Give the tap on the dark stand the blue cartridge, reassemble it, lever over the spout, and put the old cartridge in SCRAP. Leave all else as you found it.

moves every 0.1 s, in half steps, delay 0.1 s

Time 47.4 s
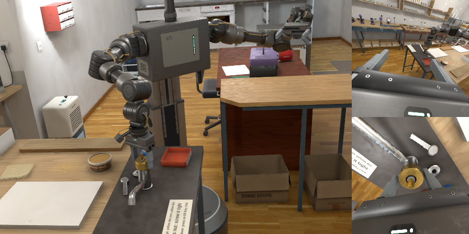C521 R458672574500600500429500570066e424583621 L625583686445517418418504557110e643609790

R500500500500614500500e504492502
R500500500500616500500
R502498500500614500500e500498500
R500500500500616500500
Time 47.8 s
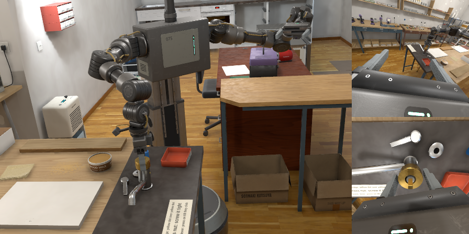C521 R458672574500600500501500600066e424583622 L625583686445517418418504557110e643609790

R500500500500616500500e500500500
R498502502502616500500e500502500
R500498500500612500500e500498500
R500498500500612500500e500498502
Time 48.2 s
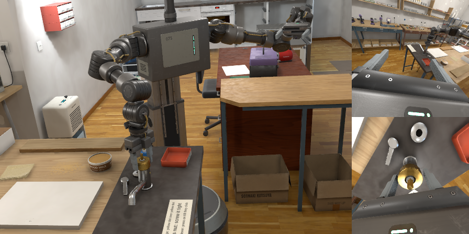C521 R458672575500600500573499568066e424583622 L625583686445517418418504557110e643609790

R500498500500616500500 Le500500498
R498502502500616500500e498502500
R498502502502614500500
R502496498500590500500e502494500
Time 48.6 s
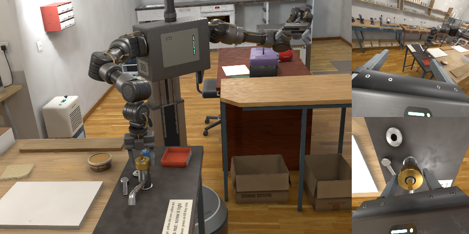C521 R458672575500600500600500494066e424584622 L624583686445517418418504557110e643609790

R500502500500548500500
hold
hold
hold
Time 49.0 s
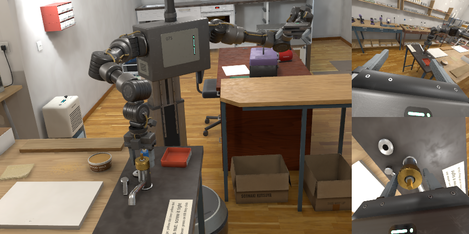C521 R458672575500600500593500464065e424584621 L625583686445517418418504557110e643609790

R498500500500498500460
R500500500500500500460
R500500500500500500460
R502500500500500500490
R500498500500490500490
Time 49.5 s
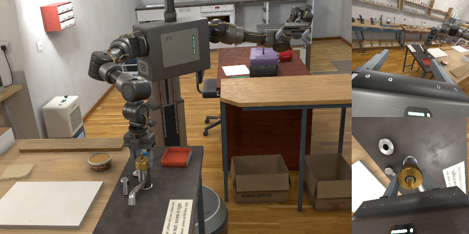C521 R458672575500600500593500464055e424584622 L625583686445517418418504557110e643609790

R500494500500476500490
R500492500500450500500
R500490500500420500500
R500490500500398500500
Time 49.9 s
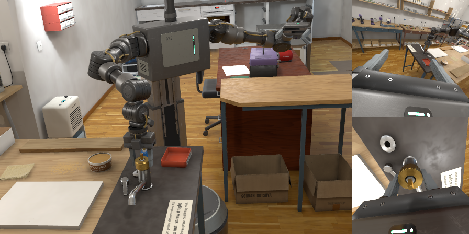C521 R458672575500600500598500480055e424583622 L625583686445517418418504557110e643609790

R500490500500392500500
R500490500500392500500e506474500
R500492500500392500500e506468502
R500492500500390500500e504476502
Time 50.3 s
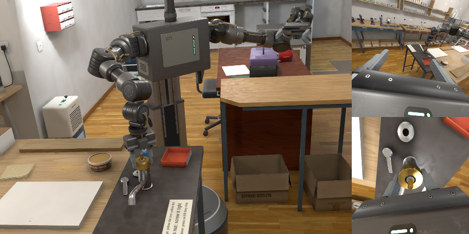C521 R458672575500600501586499551055e425580622 L625583686445517418418504557110e643609790

R500492500500392500500e502492500
R500492500500392500500e496496500
R500492500500392500500e500494500
R500492500500392498500e496500500
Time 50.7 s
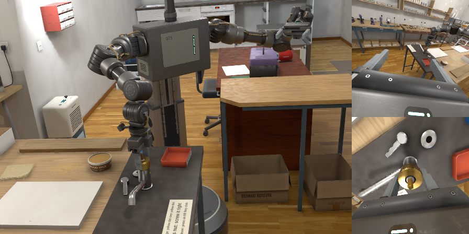C521 R458671575500600501526499596055e426578622 L625583686445517418418504557110e643609790

R500492500500392498500e494498500
R500492500500392500500e498496500
R500492500500390500500e498498500
R500492500500392500500
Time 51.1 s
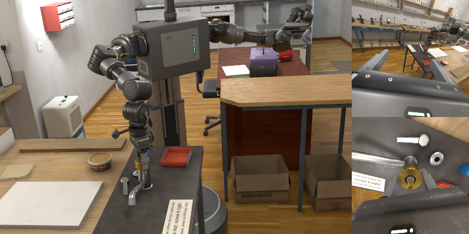C521 R458671575500600501452499588055e426578622 L625583686445517418418504557110e643609790

R500492500500392500500e496498500
R500492500500392498500e498498500
R500492500500392498500e498496500
R500492500500390498500e500494500
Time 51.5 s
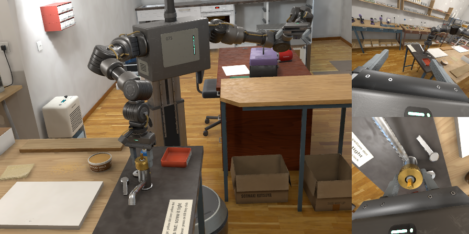C521 R458671575500600501405500531055e426578622 L625583686445517418418504557110e643609790

R500492500498390498500e496490502
R500492500498390498500e496494502
R500492500500392498500e496498500
R500496500500416500500
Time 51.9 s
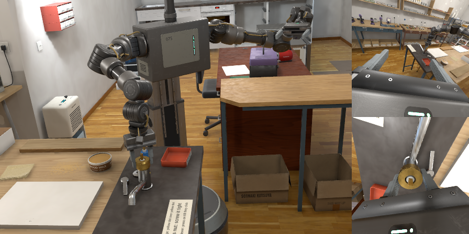C521 R458671575500600500410500456055e426577622 L625583686445517418418504557110e643609790

R498502500500454500500
hold
hold
hold
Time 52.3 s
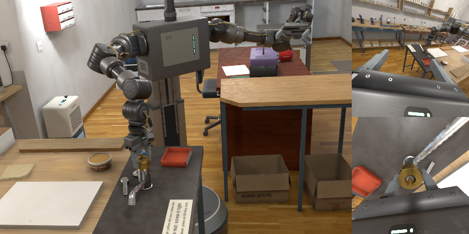C521 R458671574500600500434500425055e425577622 L625583686445517418418504557110e642608791

R500478502
R500454502
R500428500
R502418502500502500500
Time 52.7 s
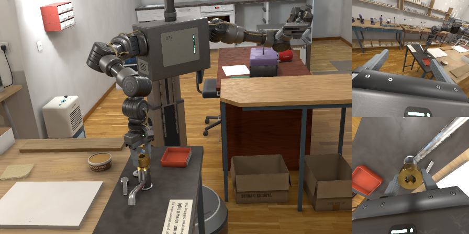C521 R458666574500600500434500425055e425574622 L625583686445517418418504557110e642608790

R510426505500506500500
R523446509500510502500
R541476515502514502500
R559502520502516500500
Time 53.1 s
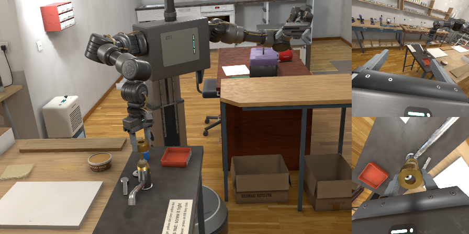C521 R460652575500600500431500428055e425566623 L624583686445517418418504557110e642609790

R574532527500518500500
R580552531500522500500
R578570531500524500500
R568578526500524498500
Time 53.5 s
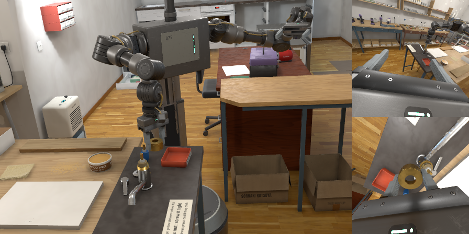C521 R474657581500600500422500438055e432570622 L625583686445517418418504557110e642608790

R556590523500524498500
R543594517500522498500
R529594510500520500500
R516584507498518500500
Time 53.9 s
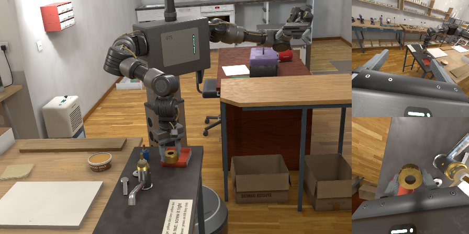C521 R485675585500600501413501451055e441582621 L625583686445517418418504557110e642608790

R508572503498516500500
R504556502498512498500
R500540500500506500500
R500526500500502500500
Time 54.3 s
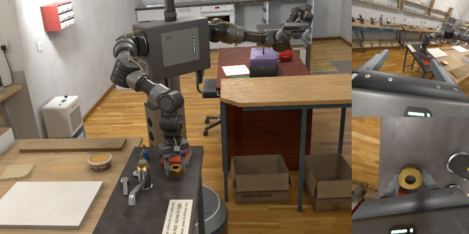C521 R488690586500600500408500462055e446593621 L625583686445517418418504557110e642608790

R500514500
hold
hold
hold
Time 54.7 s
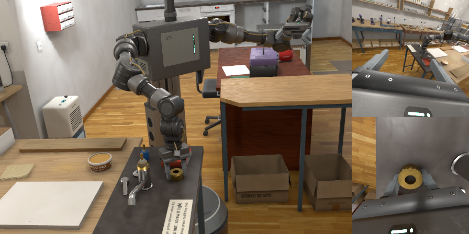C521 R488694586500600500407500463055e447595621 L625583686445517418418504557110e642608790

R498500500500500500516
hold
hold
hold
hold
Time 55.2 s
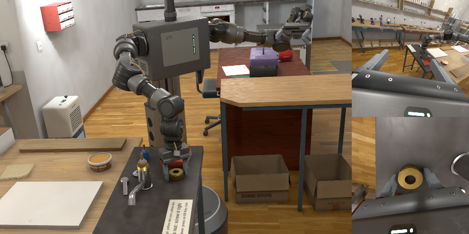C521 R488694586500600500407500463071e447595621 L625583686445517418418504557110e642608790

hold
R500496500
R500480500
R500458500
R498432498496508498500
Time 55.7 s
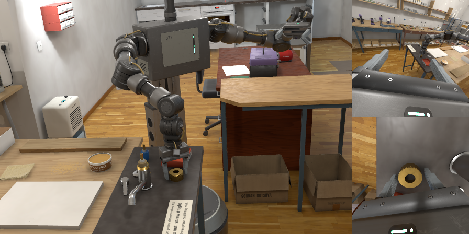C521 R488691586500600500407500462071e446594621 L625583686445517418418504557110e642608790

R496416498490516499500
R488402493486522499500e456434499
R479400489484524499500
R465400484484526499500
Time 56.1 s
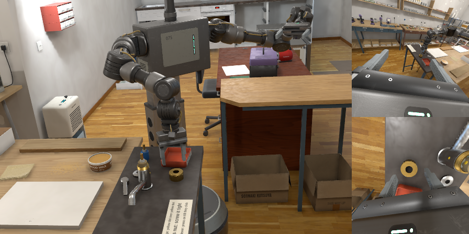C521 R486674585501600492404499473071e439584620 L625583686445517418418504557110e642609790

R451408481484526499500e444436509
R434424476484524497500e435440514
R420440471484524497500
R412462469486524499500
